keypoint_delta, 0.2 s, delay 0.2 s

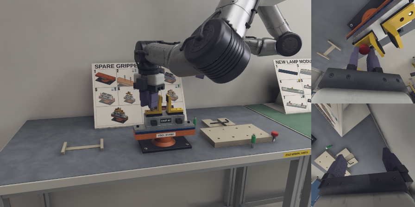R 219 183 1135, -22 97 5, 20 0 98, 94. L -22 226 772, 0 100 0, 81 0 -58, 24. Base. Camera 392, 0 28 96, 100 0 0

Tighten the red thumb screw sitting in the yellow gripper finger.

R500500500 L494500510466500506536500495 B500500500
